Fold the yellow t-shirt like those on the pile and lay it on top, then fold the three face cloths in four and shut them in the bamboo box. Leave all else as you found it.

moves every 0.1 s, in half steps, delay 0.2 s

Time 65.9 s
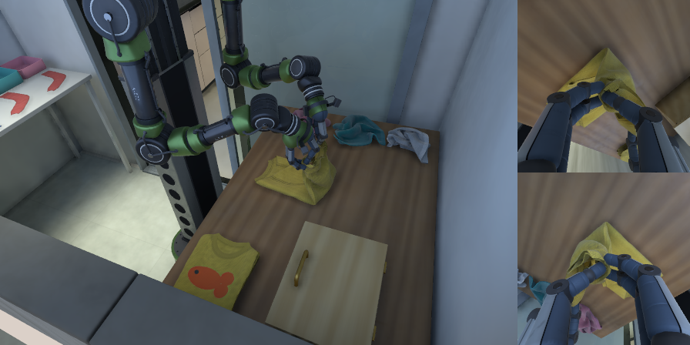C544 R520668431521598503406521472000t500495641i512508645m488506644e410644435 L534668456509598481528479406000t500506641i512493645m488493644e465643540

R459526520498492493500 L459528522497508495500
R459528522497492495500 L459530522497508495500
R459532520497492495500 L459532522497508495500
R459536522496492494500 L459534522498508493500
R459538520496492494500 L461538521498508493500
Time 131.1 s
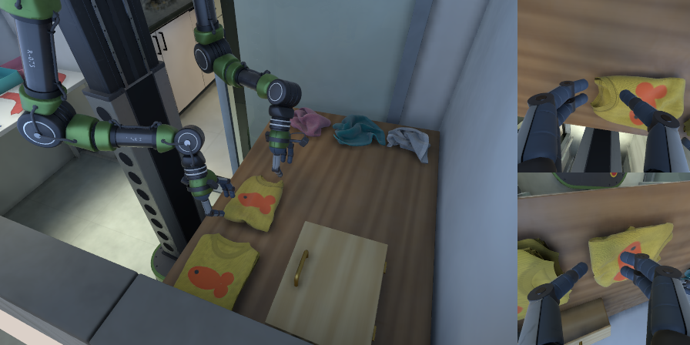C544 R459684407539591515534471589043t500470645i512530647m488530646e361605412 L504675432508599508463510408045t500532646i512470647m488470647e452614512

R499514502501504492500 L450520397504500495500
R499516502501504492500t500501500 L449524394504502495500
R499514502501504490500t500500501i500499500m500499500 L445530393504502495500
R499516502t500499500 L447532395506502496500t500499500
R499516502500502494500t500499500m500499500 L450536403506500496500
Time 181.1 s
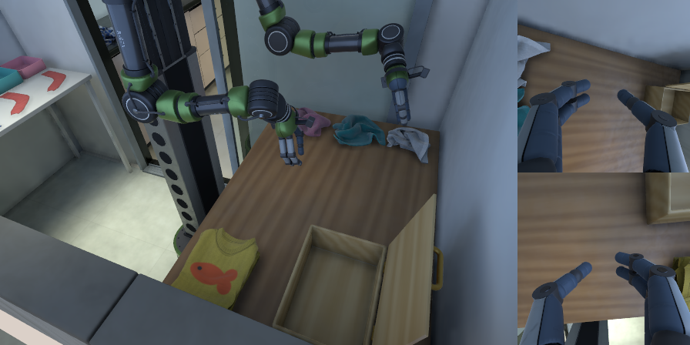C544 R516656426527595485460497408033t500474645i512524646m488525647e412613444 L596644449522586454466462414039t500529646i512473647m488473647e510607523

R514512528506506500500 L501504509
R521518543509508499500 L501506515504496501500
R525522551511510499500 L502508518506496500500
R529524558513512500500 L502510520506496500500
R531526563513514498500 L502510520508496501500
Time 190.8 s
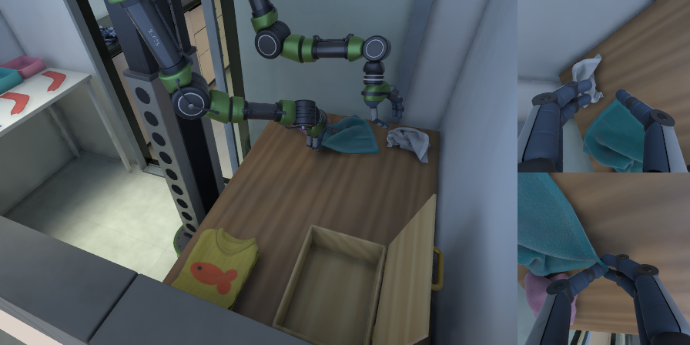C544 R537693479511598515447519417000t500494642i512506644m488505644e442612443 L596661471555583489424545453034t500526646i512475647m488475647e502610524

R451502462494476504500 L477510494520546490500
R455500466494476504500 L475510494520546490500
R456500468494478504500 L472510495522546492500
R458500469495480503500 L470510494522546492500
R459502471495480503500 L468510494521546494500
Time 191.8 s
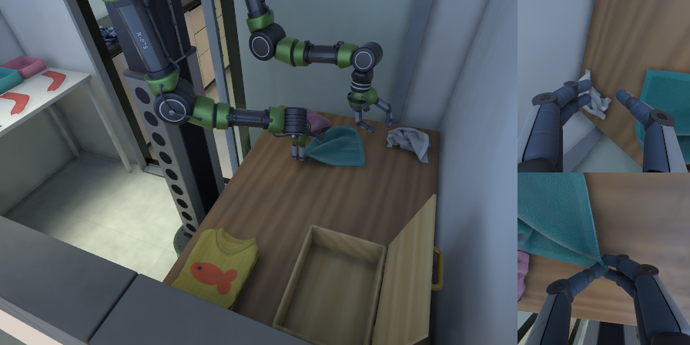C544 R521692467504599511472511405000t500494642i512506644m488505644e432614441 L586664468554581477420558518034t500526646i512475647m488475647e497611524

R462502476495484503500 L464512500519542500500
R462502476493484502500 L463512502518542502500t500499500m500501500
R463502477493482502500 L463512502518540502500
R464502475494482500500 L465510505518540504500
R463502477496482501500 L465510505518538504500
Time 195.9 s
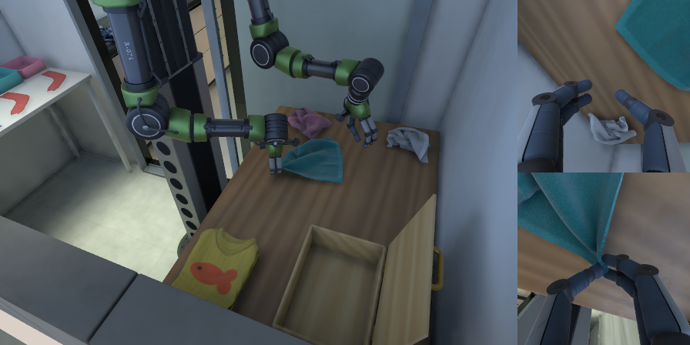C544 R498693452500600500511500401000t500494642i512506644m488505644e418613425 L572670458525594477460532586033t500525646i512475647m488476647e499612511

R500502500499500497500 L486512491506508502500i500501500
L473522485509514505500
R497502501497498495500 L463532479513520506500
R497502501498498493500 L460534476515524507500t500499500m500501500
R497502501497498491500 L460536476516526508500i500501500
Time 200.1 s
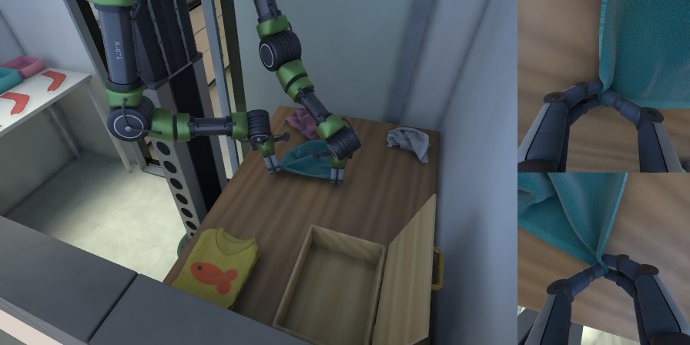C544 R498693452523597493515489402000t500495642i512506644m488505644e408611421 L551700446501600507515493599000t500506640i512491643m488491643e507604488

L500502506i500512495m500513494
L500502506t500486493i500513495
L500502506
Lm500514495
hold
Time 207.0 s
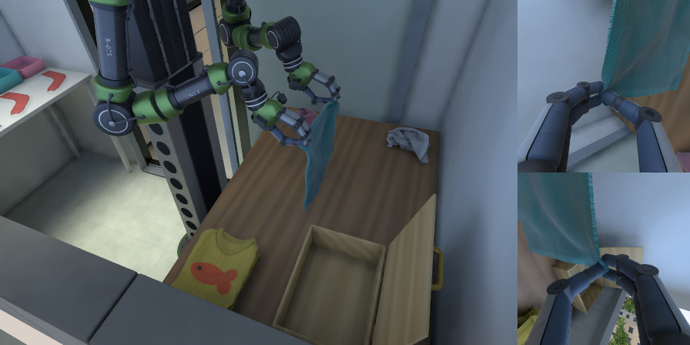C544 R518630410576549458543413476000t500495642i512506644m488505644e400609425 L544630459576550459456587524000t500505641i512492644m488491645e469609550

hold
hold
hold
hold
hold
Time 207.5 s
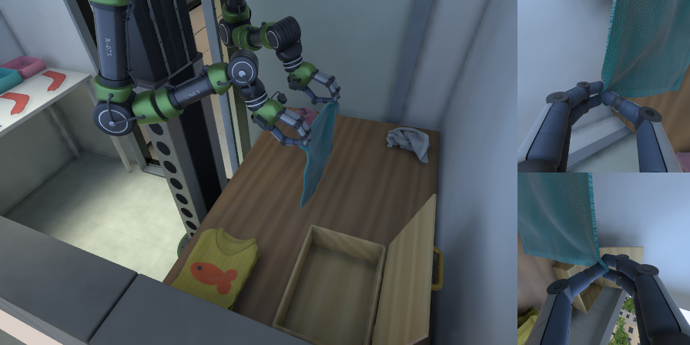C544 R518630410576549458543413476000t500495642i512506644m488505644e400609425 L544630459576550458456587524000t500505641i512492644m488491645e469609550

hold
hold
hold
hold
hold
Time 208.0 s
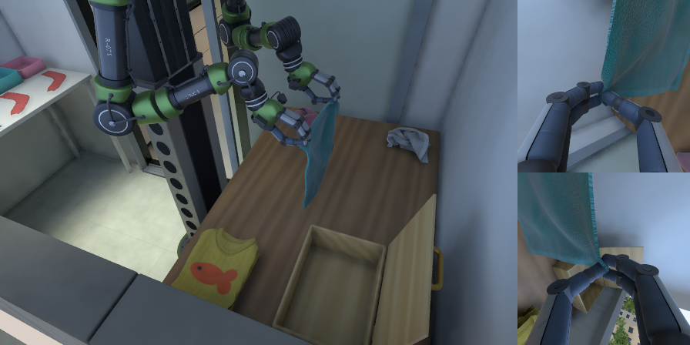C544 R518630410576549458543413476000t500495642i512506644m488505644e400609425 L544630459576550458456587524000t500505641i512492644m488491645e469609550

hold
hold
hold
hold
hold
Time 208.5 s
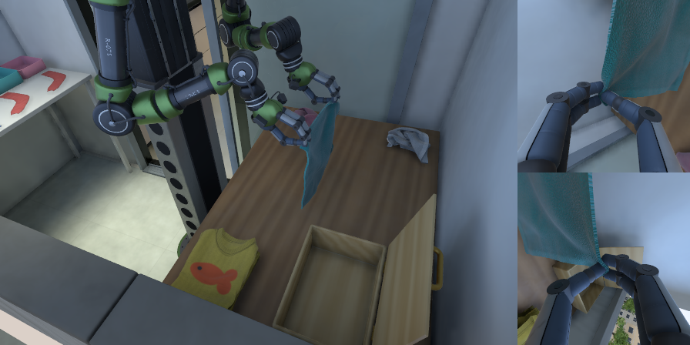C544 R518630410576549458543413476000t500495642i512506644m488505644e400609425 L544630459576550458456587524000t500505641i512492644m488491645e469609550

hold
hold
hold
hold
hold
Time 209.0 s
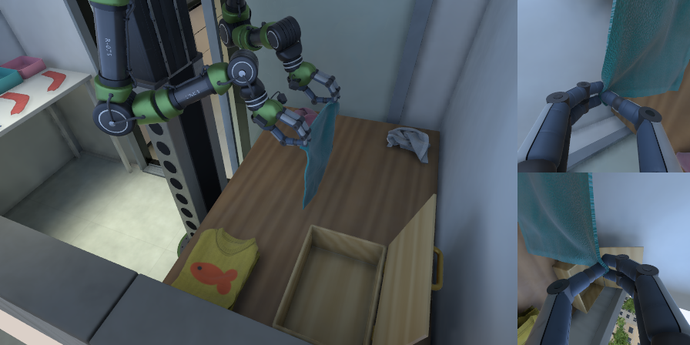C544 R518630410576549458543413476000t500495642i512506644m488505644e400609425 L544630459576550458456587524000t500505641i512492644m488491645e469609550

hold
hold
R490510505 L492510506
R482516511 L482518509
R477524513 L477524513
R477526513500498500500 L477526513
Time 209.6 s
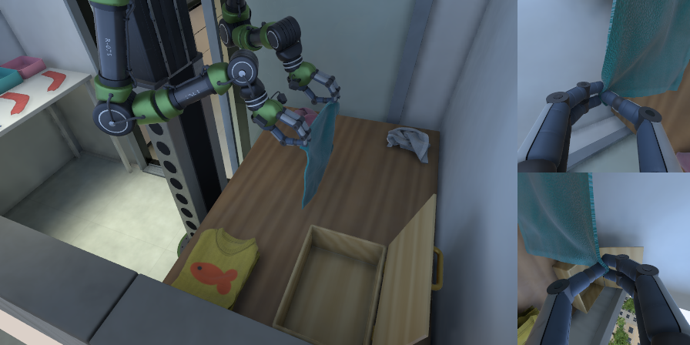C544 R518631411576550458543413476000t500495642i512506644m488505644e399608424 L544631459576550458456587524000t500505641i512492644m488491645e468609551

R480528510 L481528513
R483528507 L484530509
R490528505 L489528507
R491528503 L492528506
R495528503 L494528504
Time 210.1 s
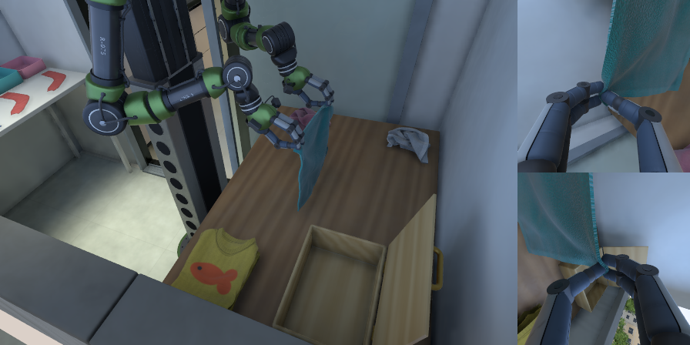C544 R514635413576550459544413476000t500495642i512506644m488505644e394606422 L540635461576550458456587524000t500505641i512492644m488491645e468607556

R495528503 L497528503
R500528500 L500528500
R505528497 L506528496
R513528492 L513528494
R518526489 L520528490
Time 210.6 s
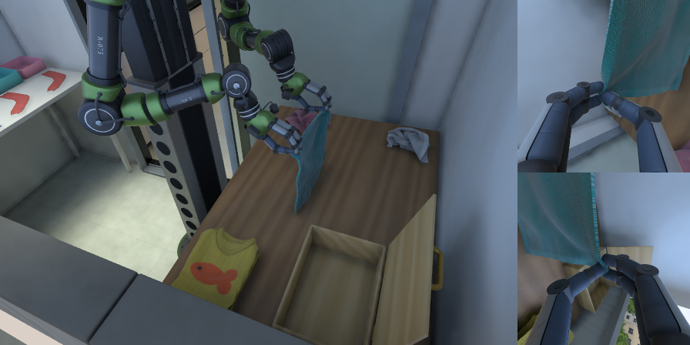C544 R513640413576550459544413476000t500495642i512506644m488505644e393606422 L539640462576550459456587524000t500505641i512492644m488491645e467606558

R523528487 L523528487
R526528486 L525528487
R526530486501500503500 L526528486501500503500
R526530486503500503500 L526530486
R526532486503500505500 L528532486503500505500
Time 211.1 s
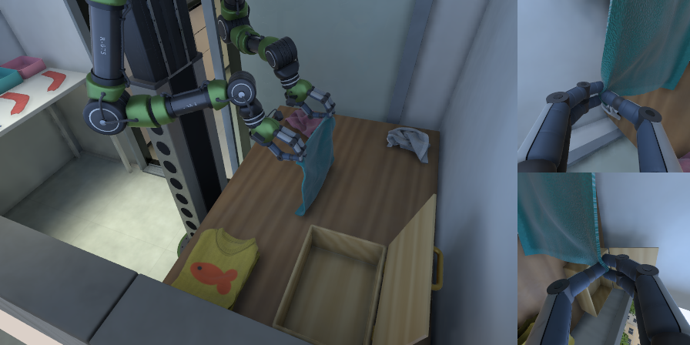C544 R517645411576550459544413476000t500495642i512506644m488505644e396608424 L543646459576550459456587524000t500505641i512492644m488491645e467608553

R529532484503500505500 L529534484503500505500
R531534483503500505500 L531534483503500505500
R531536483503500505500 L531534483503500505500
R534536482503500505500 L533536484503500505500
R534536482503500505500 L534536482503500505500
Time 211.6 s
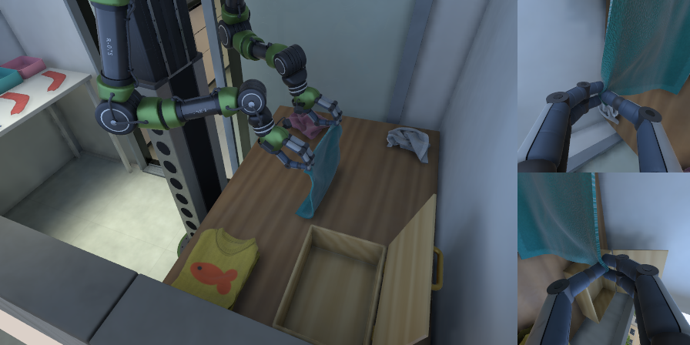C544 R522651408575553460546415475000t500495642i512506644m488505644e403610427 L549651456575552459454585525000t500505641i512492644m488491645e469610546

R534536482503500505500 L534536482503500505500
R534536482503500505500 L534536482504500506500
R534536482503500505500 L534536482504500506500t500485492
R534536482504500506500 L534536482503500505500
R531534483 L531534483503500505500
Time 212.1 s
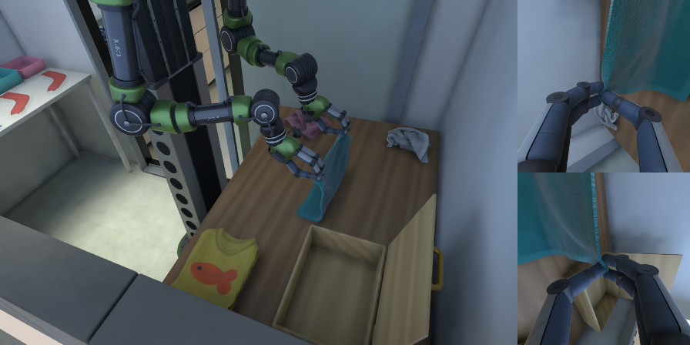C544 R529658404573556460549417473000t500495642i512506644m488505644e411612428 L555658453573556460451583527000t500505641i512492644m488491645e472612539

R529532484503500505500 L529532484503500505500
R526532486503500505500 L526530486503500505500
R523530487503500505500 L523530487503500505500
R521526488503500505500 L520528490503500505500
R518524491503500505500 L518524491503500505500
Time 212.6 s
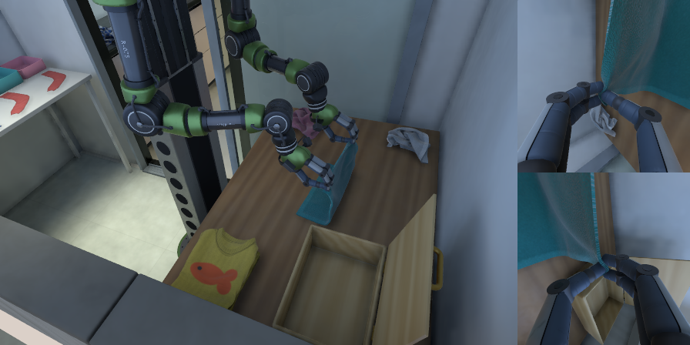C544 R534664402571559461551419472000t500495642i512506644m488505644e418613428 L561664450571559461449581528000t500505641i512492644m488491645e476613533

R513522492503500505500 L515522492
R511520493 L513520494
R508518494 L510518495
R508516496 L507516498
L505510497
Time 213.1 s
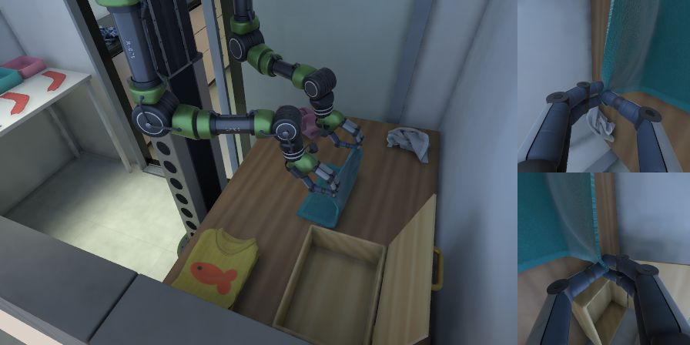C544 R538669399569562462554421470000t500495642i512506644m488505644e424614427 L564669448569561462446579529000t500505641i512492644m488491645e479614529

hold
hold
hold
hold
R492506506 L492506506
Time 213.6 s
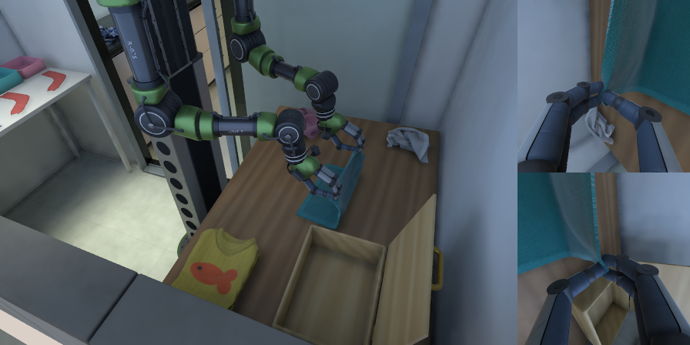C544 R539670399569562462554421470000t500495642i512506644m488505644e425614427 L565670447569561462446579530000t500505641i512492644m488491645e480614528

R484510509 L484510509
R478514514 L478514514
R476514515 L478516516
R475518517 L475518517
R475520517 L477520518
R475522517 L478520516
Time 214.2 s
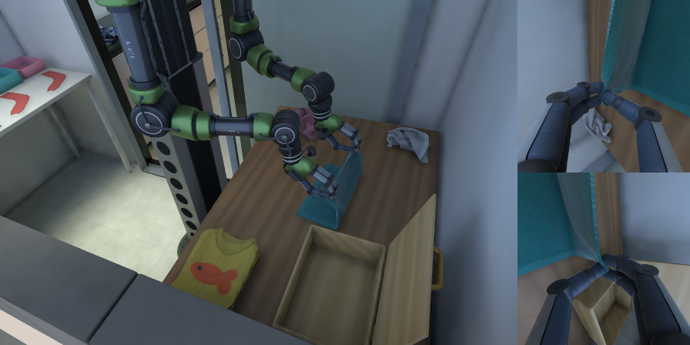C544 R535672401569562462554421470000t500495642i512506644m488505644e421614428 L562672450569561462446579530000t500505641i512492644m488491645e478614531

R475522517 L478522516
R473524516 L476524515
R475524517 L478526516
R476526515 L478526514
R476528515 L478528516
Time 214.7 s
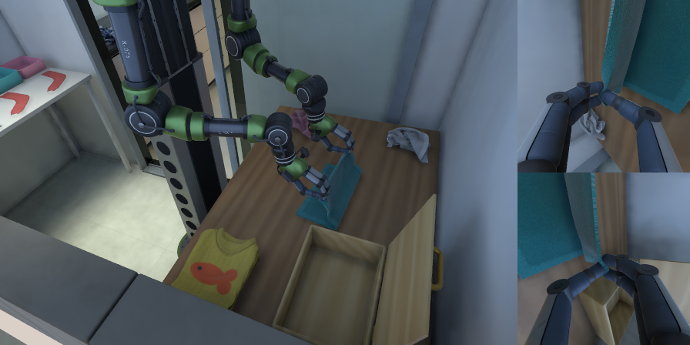C544 R531676404569562462554421470000t500495642i512506644m488505644e417613428 L558676452569561462446579529000t500505641i512492644m488491645e475613534

R476530515 L478528514501500503500
R475530517501500503500 L478530514
R473534518 L478534514503500505500
R473538518503500505500 L476538515
R473542518503500505500 L478542516503500505500
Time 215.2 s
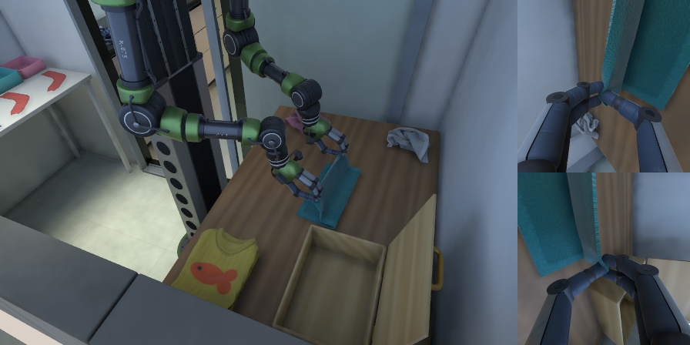C544 R526681407569562463555422470000t500495642i512506644m488505644e414613427 L554682455569562463445578530000t500505641i512492644m488491645e474613536

R473544518503500505500 L478544516503500505500
R473542516503500505500 L480544514503500505500
R476542515503500505500 L481542513503500505500
R478538514503500505500 L482538511503500505500
R481536513503500505500 L484534509
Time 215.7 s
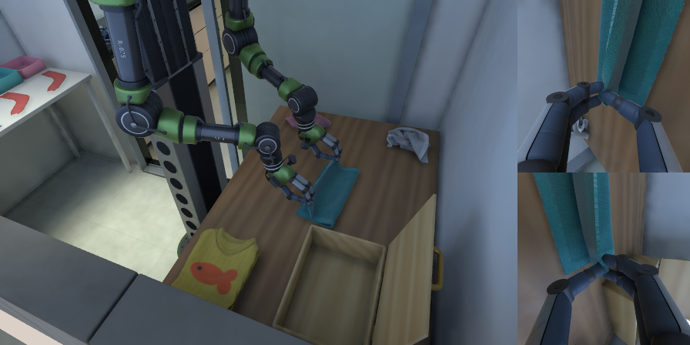C544 R521689411567565463557424469000t500495642i512506644m488505644e413612427 L550689458567565464443576531000t500505641i512492644m488491645e473613537

R484530509 L487530508
R487528508 L489528507501500503500
R487524506502498501500 L489524507
R490522505 L490522505
R490520505 L492520504
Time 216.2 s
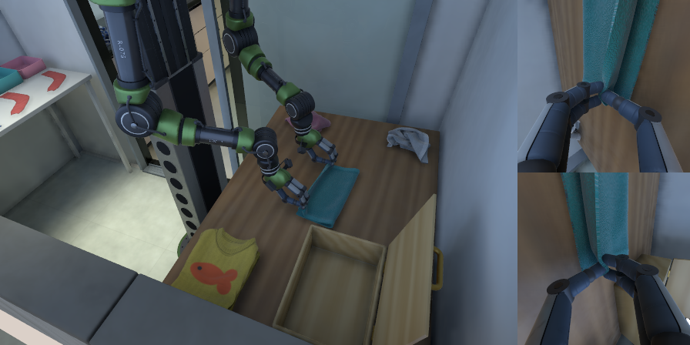C544 R518695413565567464559426468000t500495642i512506644m488505644e412612426 L547695460565567464441574532000t500505641i512492644m488491645e473613537

R492518504500500500500 L495518503
hold
L497508501
hold
hold
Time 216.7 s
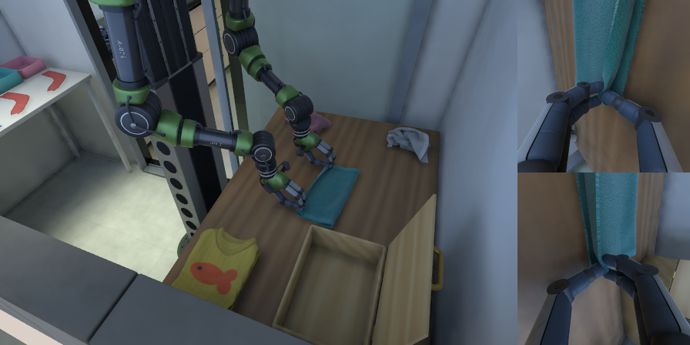C544 R517698413565567465559426468000t500495642i512506644m488505644e412612426 L546698460565567464441574532000t500505641i512492644m488491645e474613537

hold
R500500500 L501500498
R503498499t500511495i500491496m500492496 L503498499t500491496i500508497m500510496
Rt500498500i500502500m500502500 L505496497t500502501i500499500m500501499
R505498497t500490503i500508502m500509502 Lt500512504i500492502m500493501
R505496497t500485503i500513502m500513502 L505496497t500514504i500490502m500491501
R505496497t500488504i500510502 Lt500514504i500491502m500491502
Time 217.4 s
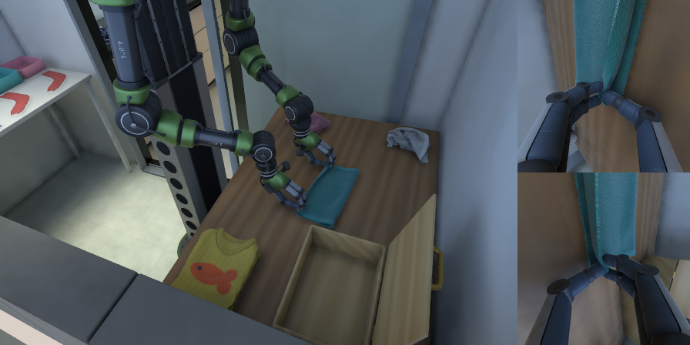C544 R517697413565567465559426468000t500492643i512508645m488508645e412612426 L547697460565567464441574532002t500508642i512490645m488489645e474613537

R503496497t500491502i500509501m500509501 L503496497t500508502i500493501m500493501
R503496499t500496500i500504500m500504500 Lm500497500
R492498504m500502500 L494498504t500503500i500498500
R484498509 L484500509
R477500513 L477500513
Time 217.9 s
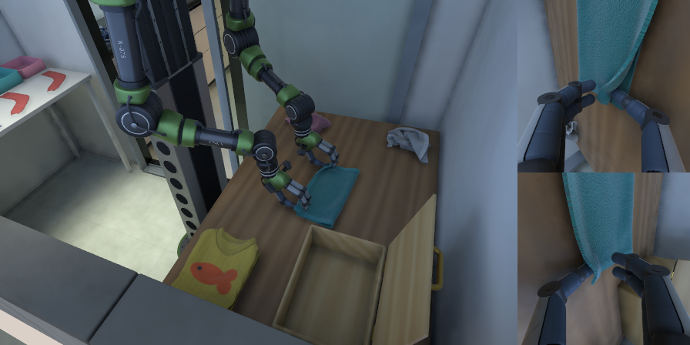C544 R518696413565567465559426468023t500479645i512520647m488520647e413612426 L547696459565567464441574532023t500521646i512480647m488480646e474613537

R474500514 L474500514t500502500
R475500513 L477498513
R477498513 L477498513
R480496510 L479498512
R482496511 L480496510t500499500
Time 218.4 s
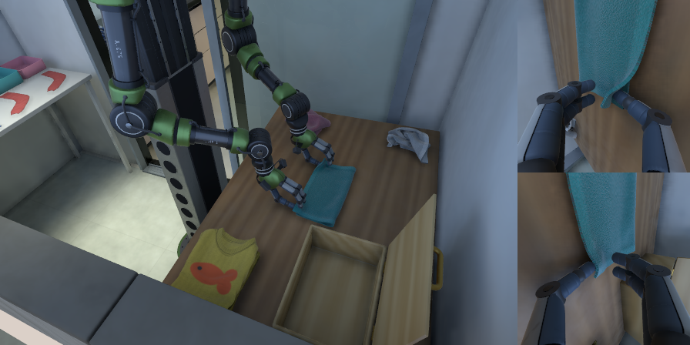C544 R514696415565567465559426468024t500479645i512520646m488520647e409611425 L543696462565567465441574532025t500522645i512480647m488480646e472612541

R482496509 L485494508
R485494508 L485492508
R487490508 L487490508
R487486506 L487486506
R487480506 L487480506
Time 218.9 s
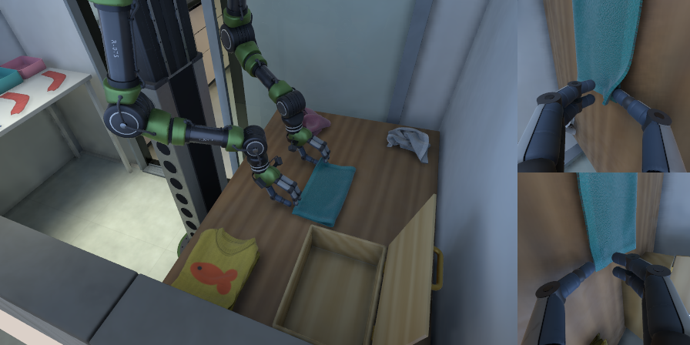C544 R510694417565567465559426468024t500479645i512520646m488520647e405611424 L540694464565567465441574532024t500522645i512480647m488480646e470611544

R489476507 L489478507
R490472505 L490472505
R492470506 L492470506
R492468504 L493466502
R495468503 L494468504
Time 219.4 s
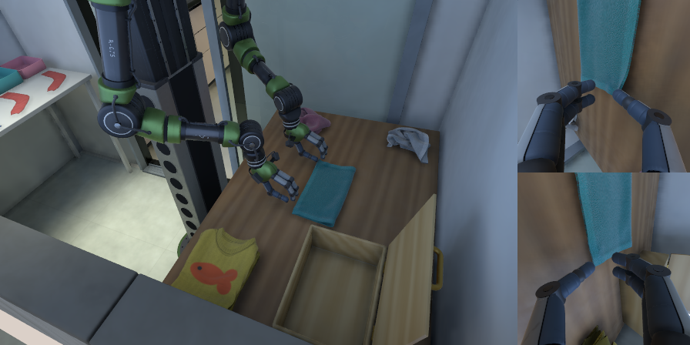C544 R508689418565567465559426468024t500479645i512520646m488520647e402609423 L538690465565567464441574532024t500522645i512480647m488480646e469610547

R497476501 L497476501
hold
L500496500
hold
hold
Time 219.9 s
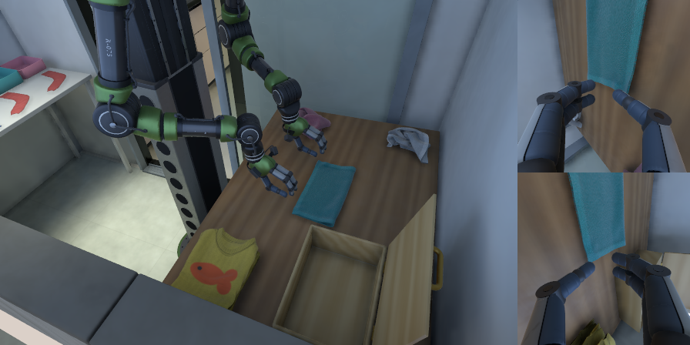C544 R508685418565567465559426468024t500479645i512520646m488520647e400609423 L537685465565567464441574532024t500522645i512480647m488480646e468609549

R507500504508510503500t500499500i500501500m500501500 L504500508500498500500
R516498508518522504500i500502500m500502500 L508496515499496502500
R526496511523530506500 L513494523501496503500
R530496510527534507500t500498500i500502500m500502500 L516492529501494503500
R532498511529536508500 L519492532503494505500
R532498511529536508500t500498500i500502500m500502500 L520490534503494505500m500499500
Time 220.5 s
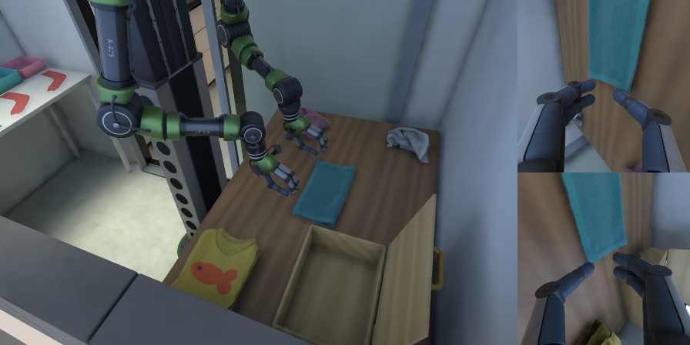C544 R510684419560571464556430456027t500478645i512522647m488521647e404610424 L538684467565568466440574531024t500522645i512480647m488480646e466609549

R530500512529536508500 L521488537503494505500
R530498512529536508500t500498500i500502500m500502500 L523488539503492505500
R530498512529536508500t500499500i500501500 L525486540503492505500
R530500510529536508500t500498500i500502500m500502500 L525486540503492505500
R532500511529536508500i500501500 L524486542503492505500
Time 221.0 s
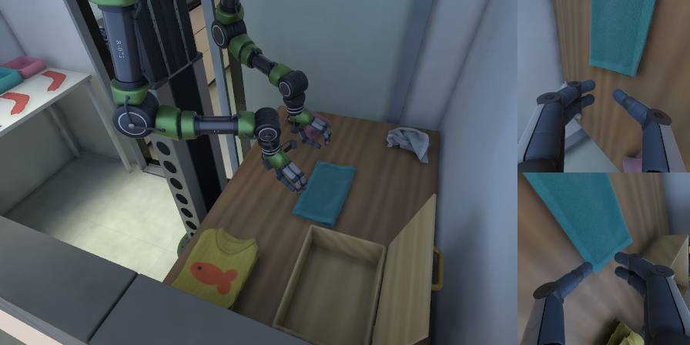C544 R516684421548581465546443432032t500475645i512524647m488524647e413613426 L542682474564570469436571530025t500522645i512480647m488480646e461608547

R532500511529536508500i500502500m500502500 L526486542503492505500
R532500513529534508500t500499500i500501500m500501500 L526486542503492505500
R532500513527534507500t500498500i500502500m500501500 L524488542503492505500
R532502513525536508500m500501500 L523488539503492505500
R533502513522538510500i500502500m500502500 L523488539503492505500
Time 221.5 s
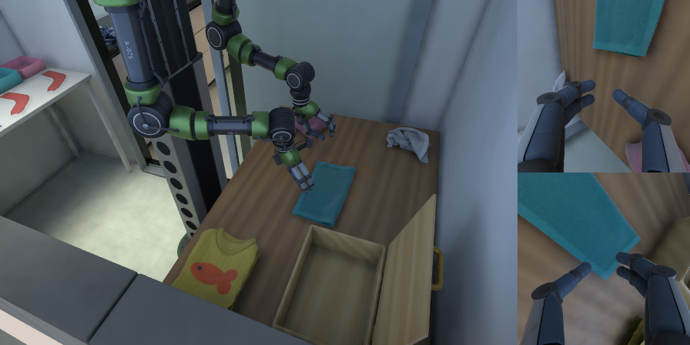C544 R521684424536589472530460413035t500473645i512526647m488526647e423614427 L547679482563573473432568528025t500522645i512480647m488480646e457608543

R537504515520540511500t500499500 L521488537503492505500
R539508515520540511500t500499500m500502500 L520488534503492505500
R541510516520540511500t500499500i500501500 L518490529503494503500
R540512518520540511500t500498500i500502500m500502500 L514492526503494503500
R540514518520540511500 L511496518
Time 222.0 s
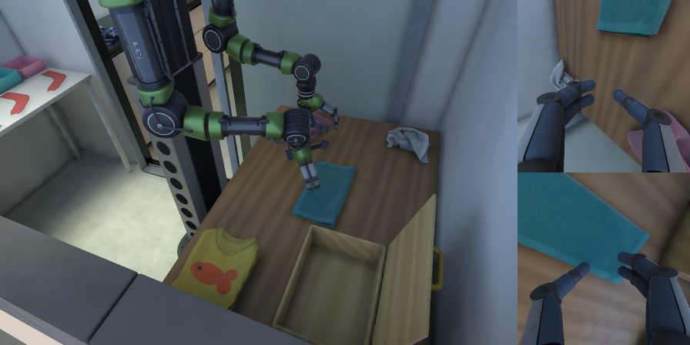C544 R528685426523595477508475404040t500471645i512528647m488528647e433614426 L551676489561576478429565525025t500522645i512480647m488480646e456609539

R539516517520540511500t500498500i500502500m500502500
R537516515520540511500
R535518514520538511500t500498500i500502500m500502500
R532518513520538511500m500501500
R528520511520538511500t500498500i500502500m500502500
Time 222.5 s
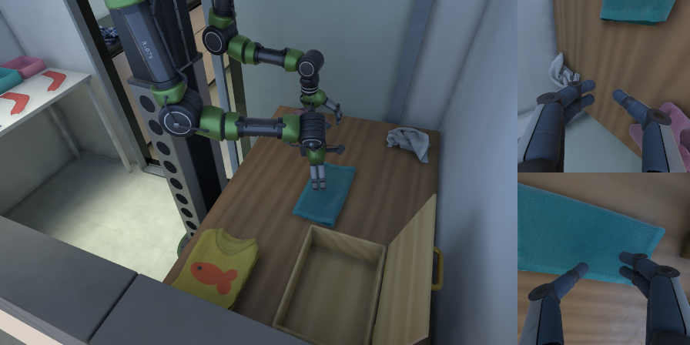C544 R535687430511598485483487402044t500469645i512530647m488530647e443613426 L553675492561577480427564524025t500522645i512480647m488480646e456609537

R522520510520540511500m500501500
R517520506518538510500
R511520504513528506500
R506522502507516504500
R504524501
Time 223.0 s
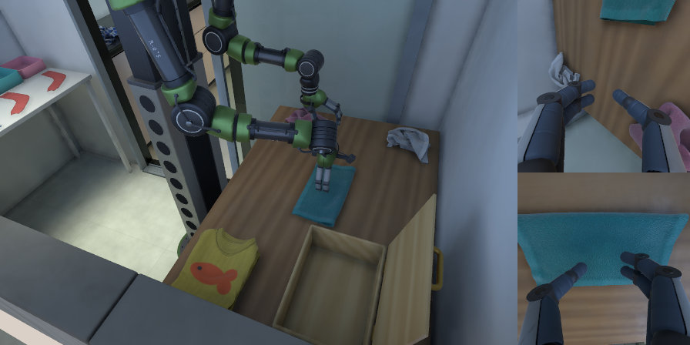C544 R540690432502600495462496408047t500467645i512532647m488532647e449612425 L553675492561577480427564524025t500522645i512480647m488480646e456609537

R502524501
R502524501
R501526503
R499528502
R500528500
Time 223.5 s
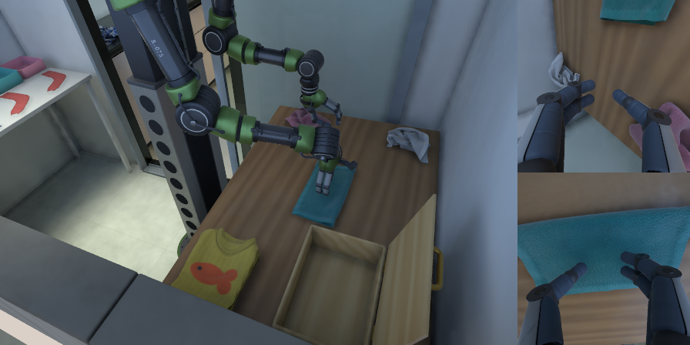C544 R541695432499600498455498411048t500467645i512532647m488532647e452612425 L553675492561577480427564524025t500522645i512480647m488480646e456609537

hold
R500512500
hold
hold
hold
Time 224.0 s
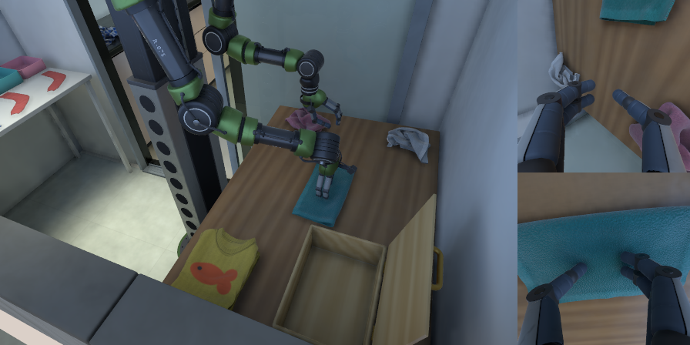C544 R541699432499600498455498410048t500467645i512532647m488532647e454611424 L553675492561577480427564524025t500522645i512480647m488480646e456609537

Rt500502500i500498500m500498500
Rt500507499i500494499m500494499
Rt500512497i500490498m500490498
Rt500512497i500490498m500490498
Rt500512497i500490498m500490498
Rt500506499i500494499m500494499
Rt500503500i500496500m500496500
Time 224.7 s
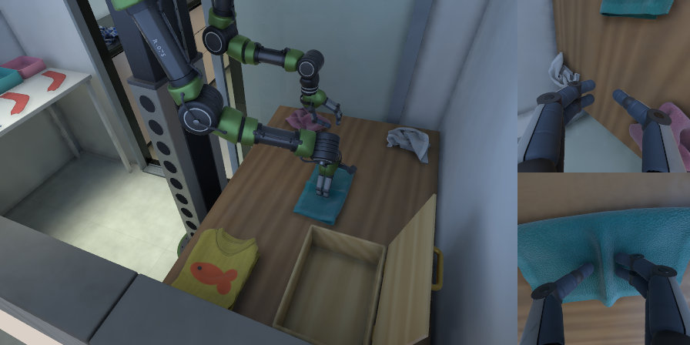C544 R541699432499600498456498410025t500480642i512522645m488521645e454611424 L553675492561577480427564524025t500522645i512480647m488480646e456609537

Rt500499502
Rt500500501
hold
Rt500505499i500496500m500496500
Ri500495499m500495499
Rt500511496i500490497m500490497
Rt500512496i500489497m500489497
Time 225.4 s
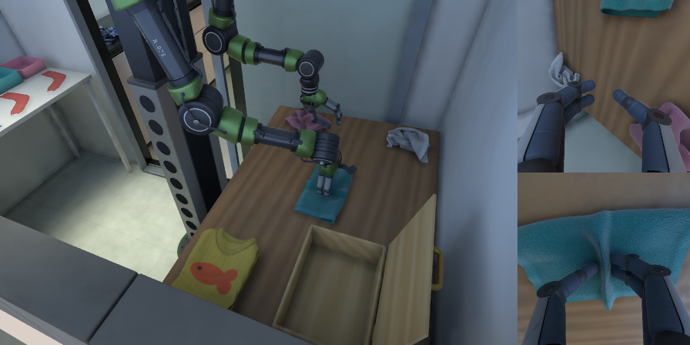C544 R541699432499600498456498410014t500485643i512516645m488516645e454611424 L553675492561577480427564524025t500522645i512480647m488480646e456609537

Rt500514494i500488496m500488496
Rt500511496
Rt500513494i500489496m500488496
hold
Rt500515493i500488496m500487495
Ri500487496m500487495
Ri500487495
Rt500516492m500486494
Ri500487494
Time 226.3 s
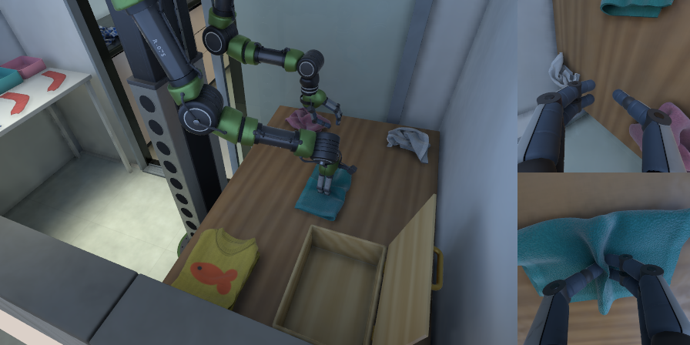C544 R541699432499600498456498410001t500491642i512509644m488509644e454611424 L553675492561577480427564524025t500522645i512480647m488480646e456609537

Rm500486494
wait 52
R500496500
R500490500
R500484500
R500480500
R498478499
R498474499
R497472501
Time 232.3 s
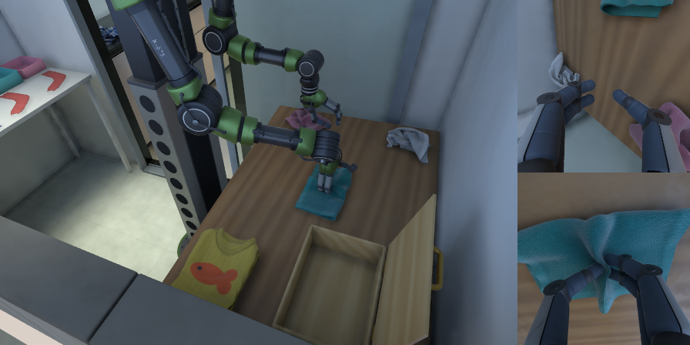C544 R541696432499600498456498410001t500491642i512509644m488509644e453612425 L553675492561577480427564524025t500522645i512480647m488480646e456609537

R499470502
R497468501499500502500
R500466500497500501500
R501462498
R500460500497500501500
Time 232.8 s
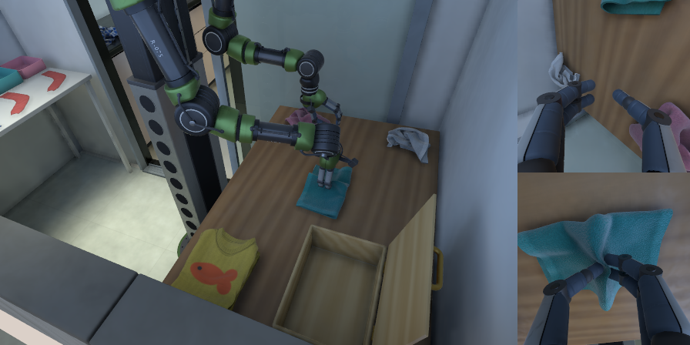C544 R541690432499600498455498410001t500491642i512509644m488509644e451612425 L553675492561577480427564524025t500522645i512480647m488480646e456609537

R500458500
R498458499497500501500
R499456497
R499456497497500501500
R499456497
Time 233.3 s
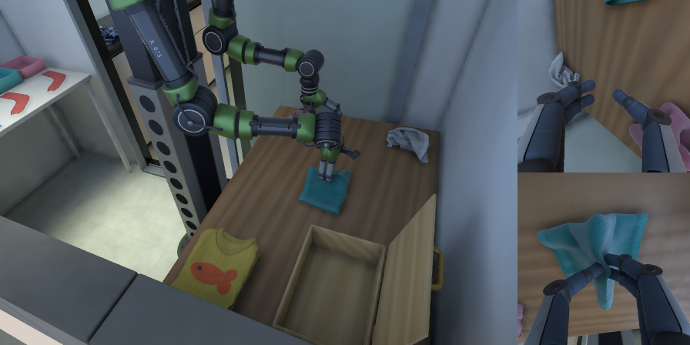C544 R541682432498600496456496410001t500491642i512509644m488509644e449612425 L553675492561577480427564524025t500522645i512480647m488480646e456609537

R500456500497500501500
R498456499
R501458498497500501500
R499458497
R499460497497500501500
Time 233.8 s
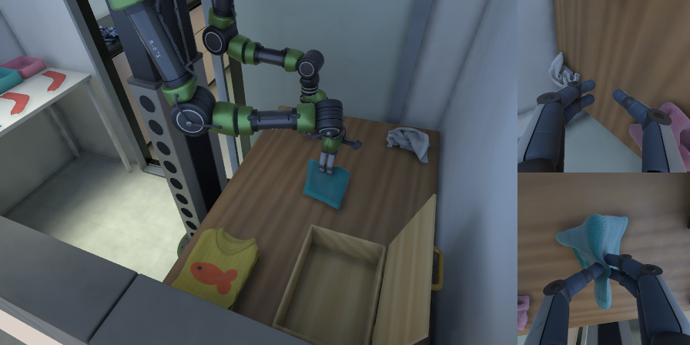C544 R541674432498600495456495411000t500491642i512509644m488509644e449613425 L553675492561577480427564524025t500522645i512480647m488480646e456609537

R499462497495500503500t500516492
R499464497492500504500i500486494
R499466496491500503500
R499468496491498503500
R498470493491498503500m500485494
